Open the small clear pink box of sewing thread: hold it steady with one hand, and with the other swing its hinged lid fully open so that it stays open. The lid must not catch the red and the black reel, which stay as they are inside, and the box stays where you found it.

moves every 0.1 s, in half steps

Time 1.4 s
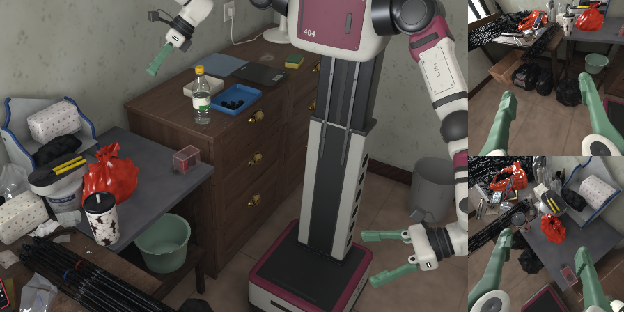C536 R441633541437573473490527596100e461580612 L568684412409541510506489599100e627636463

R500500500500500500476
R502508501503498497500
R502522504508496494500
R503538505512494489500
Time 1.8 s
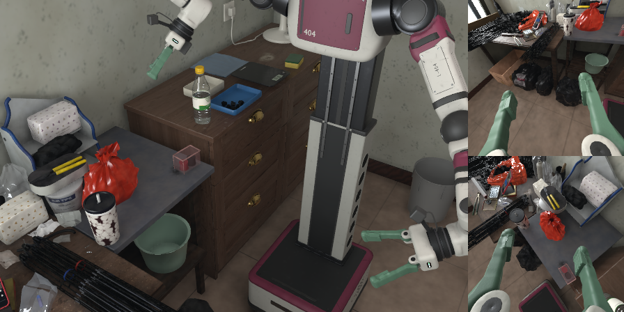C536 R442637541441576474489524597093e461582612 L568684412409541510506489599100e627636463

R504554508516490484500
R504566511518486481500
R505572512519486480500
R507574514521484478500
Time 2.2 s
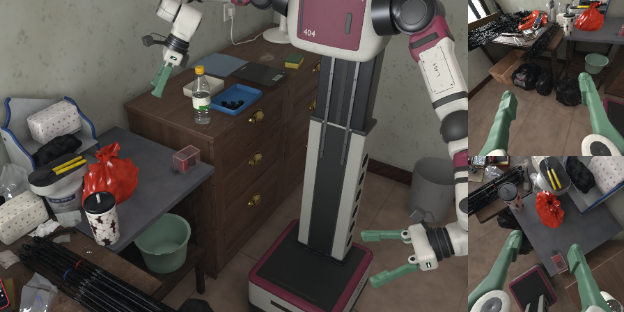C536 R443652543455587481482512598076e462597613 L568684412409541510506489599100e626636463

R507574514522482477500
R508574515521482478500
R507574516521482478500
R506574518519482477500
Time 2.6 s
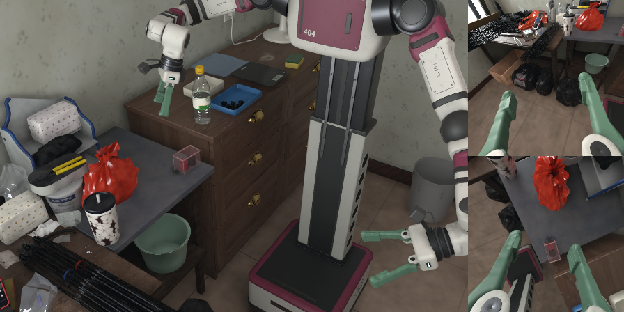C536 R444669547473596491469501595076e466614612 L568684412409541510506489599100e626636463

R509572518518482476500
R509572518516482477500
R507570519516480477500
R510570522516480477500
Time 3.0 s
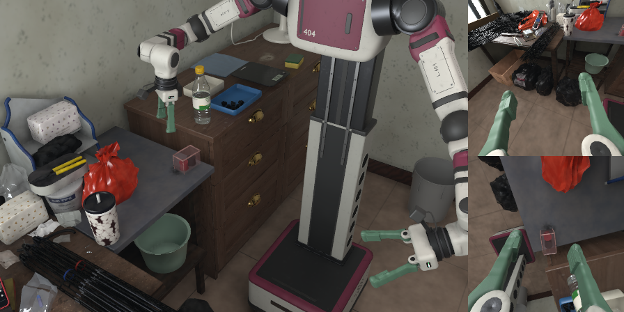C536 R446685551492600501455496589076e471627607 L568684412409541510506489599100e626636463

R510570522516480477500
R512570520516480477500
R512568520515480476500
R510566522514480477500
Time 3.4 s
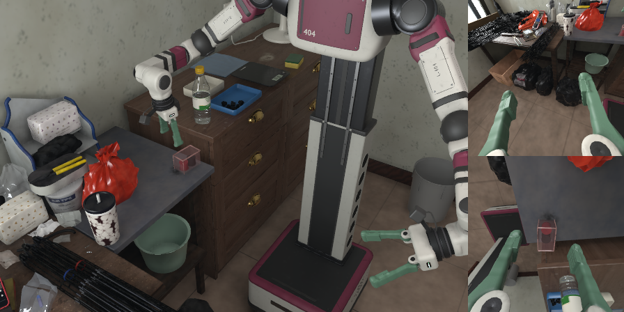C536 R449701556510599513441496580076e475636599 L568684412409541510506489599100e627636463

R514566524515478479500
R515560523515478479500
R515554520511480481500
R511544517508484484500
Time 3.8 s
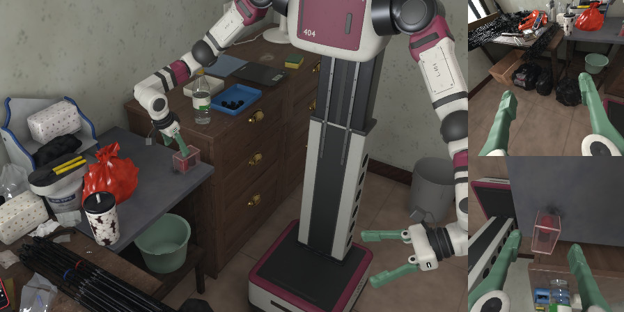C536 R452714561523594525428499570076e476641590 L568684412409541510506489599100e627636463

R510532513507488488500
R506518508505492494500
R502506504
hold
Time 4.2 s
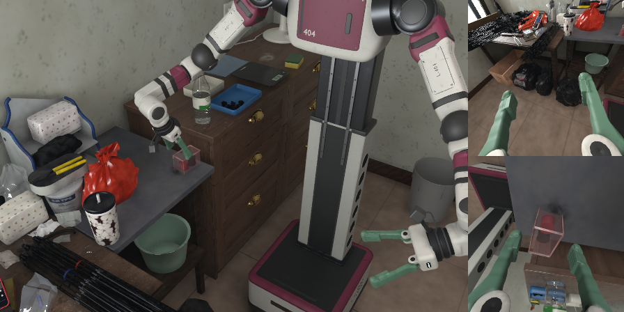C536 R453717562526592529425500566076e477642586 L568684412409541510506489599100e626636463

hold
R500520500
R500544500500498500500
R501556498
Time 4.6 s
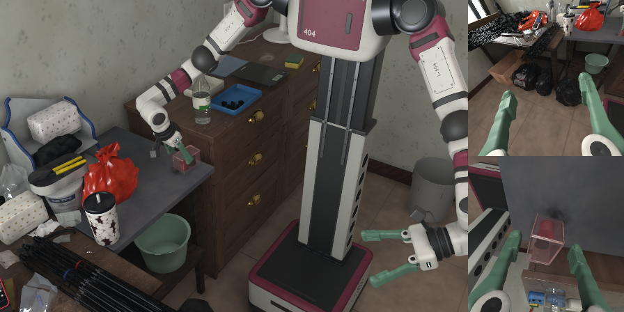C536 R453724563526592530424500566076e477643583 L568684412409541510506489599100e626636463

R498556499
R500548500
R500536500
R500520500
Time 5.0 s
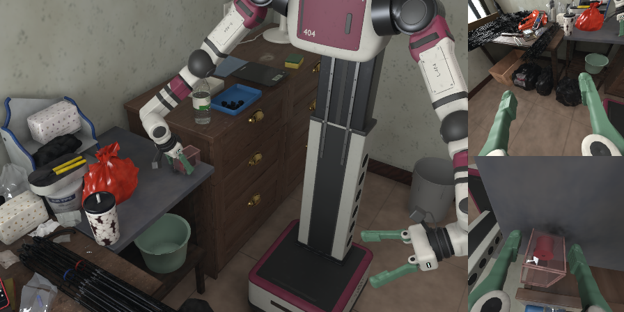C536 R453733562526592530424501566076e475642572 L568684412409541510506489599100e627636463

hold
hold
R500500500499500502460
R500500500499500502460
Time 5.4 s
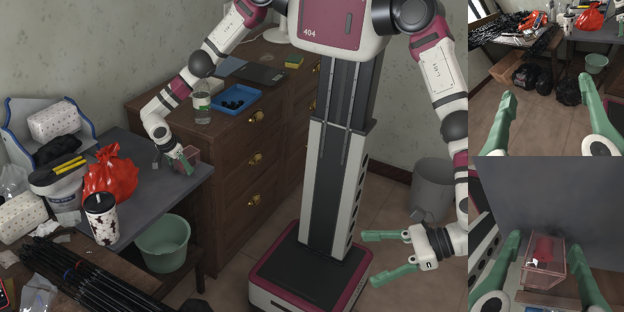C536 R453734562525592529424500565076e475642572 L568684412409541510506489599100e626636463

R500500500500500500460
hold
hold
R500500500500500500462
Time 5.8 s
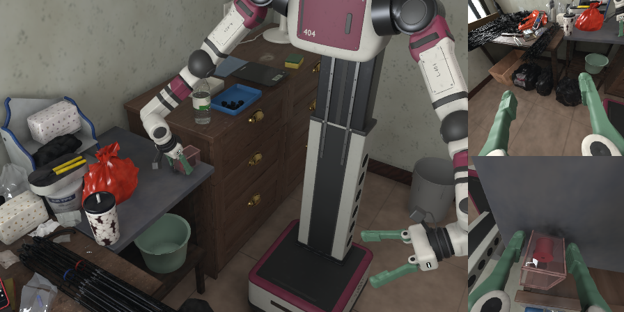C536 R453734562526592529424500565062e475642572 L568684412409541510506489599100e626636463

hold
hold
hold
hold
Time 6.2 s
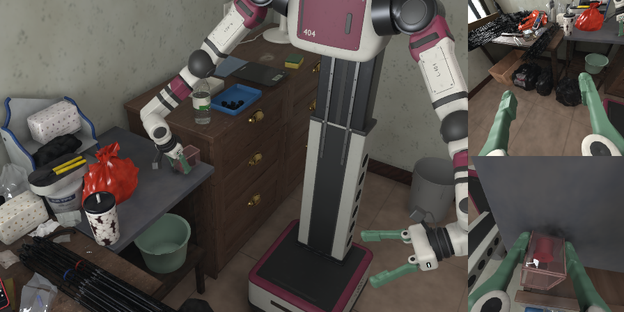C536 R453734562526592529424500565049e475642572 L568684412409541510506489599100e626636463

hold
hold
R500498500
R500494500
R502488501
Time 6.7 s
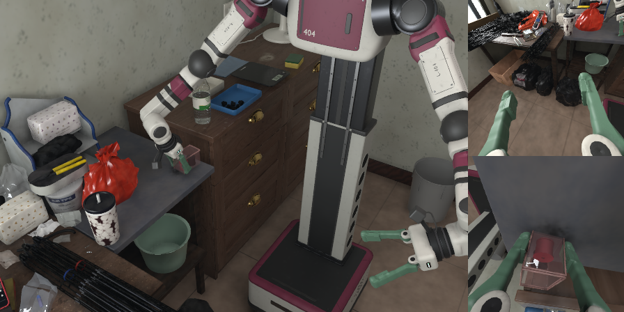C536 R453733562526592529424500565049e476642572 L568684412409541510506489599100e626636463

R500480503
R500474500
R503470497
R505470491
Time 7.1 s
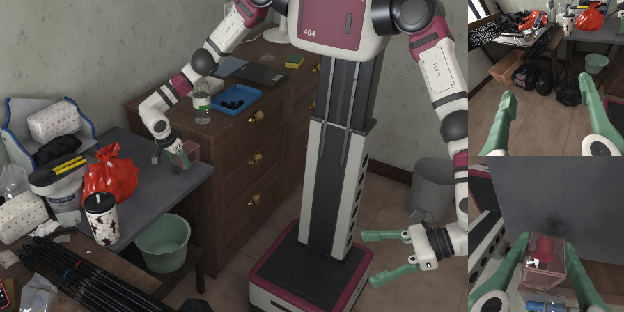C536 R453728562525592529424500565049e477644579 L568684412409541510506489599100e626636463

R506476487501502498500
R506482487501504498500
R505488491500502500500
hold
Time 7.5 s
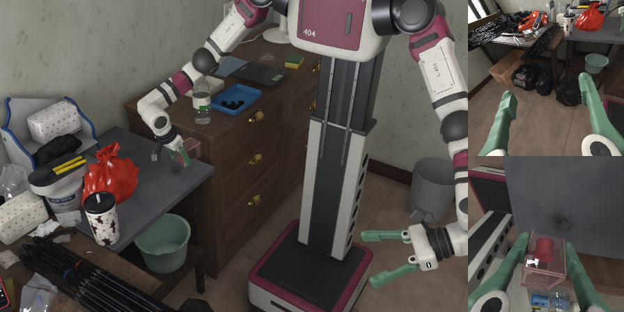C536 R454724559526592529425500566049e478644581 L568684412409541510506489599100e626636463

hold
hold
R503492490500502500500 L492500506497506500460
R506486477500504500500 L481502513493512502460
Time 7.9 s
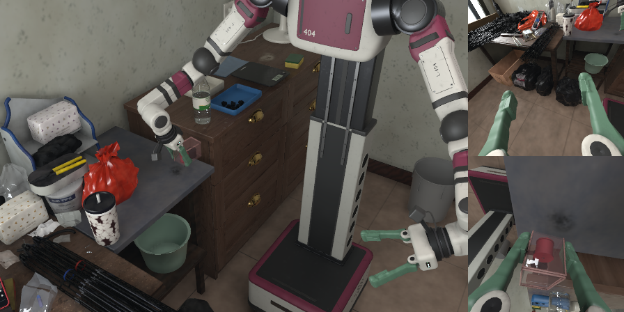C536 R455723559526592529426500567049e478644581 L567684413410541512508490599100e626636463

R514482462500506500500 L469504521489516504460
R520478449501510498500 L463506526486522504500
R525476435501512498500 L456506534483526504460
R527476424500514500500 L452508536482528503460
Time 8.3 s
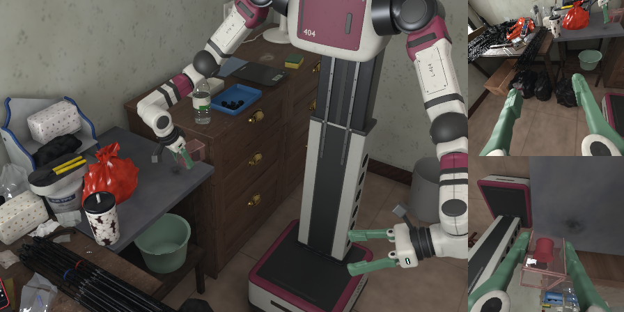C536 R459718548528592527431500572049e479645576 L559685419411540522524501597078e620637462

R532478415500514500500 L451506537483528504460
R535480412498516499500 L451506537482528506460
R535482412498516499500 L452506538482530506460
R536482413500516500500 L452504538482530506460
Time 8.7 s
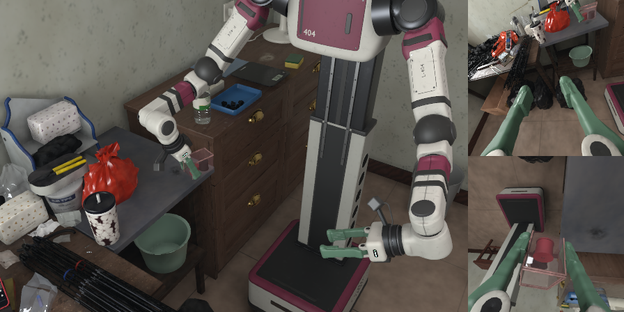C536 R466714528531592523440500580049e480645564 L548687427416540536545515588042e610638462

R538480411500516500500 L454504537482528506460
R539480413500516500500 L454504537481528505467
R541480414500516500500 L454504540481530505500
R542480415498516499500 L454504540482530506500
